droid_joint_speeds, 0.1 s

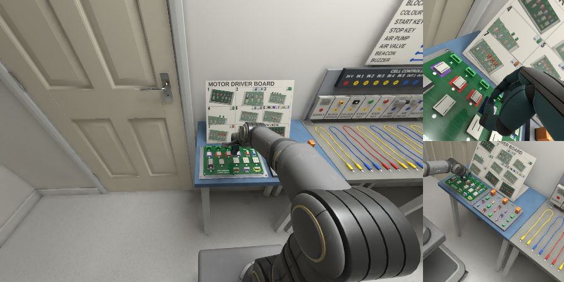R joints -6 -3 -4 117 5 26 0, 491 33 72, 4 9 -100, 100 -3 3, 6, tips 14 25 90, 15 50 92, 5 37 59. Torso joints 371. Base. Camera 23 154 550, 74 -5 -67, -6 -100 0

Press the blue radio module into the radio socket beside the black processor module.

[-0.11, 0.06, 0.21, 0.20, -0.34, -0.25, 0.62, 0.95, 0.000, 0.000, 0.000, 0.000, 0.000, 0.000, 0.000, 0.000, 0.000, 0.000, 0.000, 0.000, 0.00]
